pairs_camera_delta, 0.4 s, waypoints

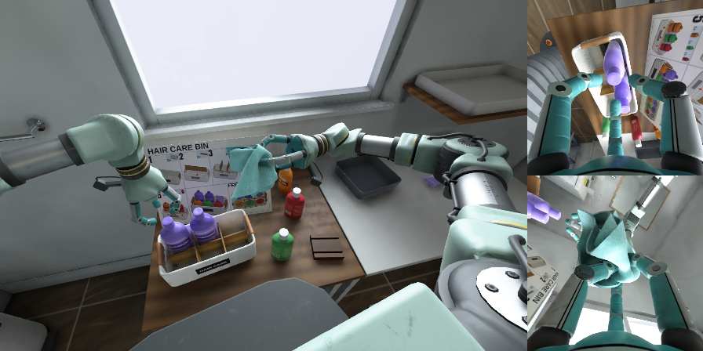R -2 -33 522, -88 29 -38, 6 -72 -69, 12, tips 0 0 145, 15 12 150, -17 13 143. L -270 94 567, 1 70 72, -59 -58 57, 42, tips 0 29 146, 25 -14 147, -25 -14 146. Base. Head -23 46. Camera 723, 0 -69 -72

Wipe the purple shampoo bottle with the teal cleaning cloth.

R: position x=+0 y=+0 z=+0 rotation rx=-0.1 ry=+0.1 rz=+0.1 grip=+9 thumb thumb_x=+0 thumb_y=+24 thumb_z=-18 index index_x=-40 index_y=-26 index_z=-32 middle middle_x=+17 middle_y=-13 middle_z=-12 | L: position x=+3 y=+38 z=+38 rotation rx=+0.0 ry=-0.4 rz=+0.3 grip=-1 thumb thumb_x=+0 thumb_y=-1 thumb_z=+1 index index_x=+0 index_y=+1 index_z=+0 middle middle_x=+0 middle_y=+1 middle_z=+0 | base forward=+0 left=+0 turn_left=+0.0
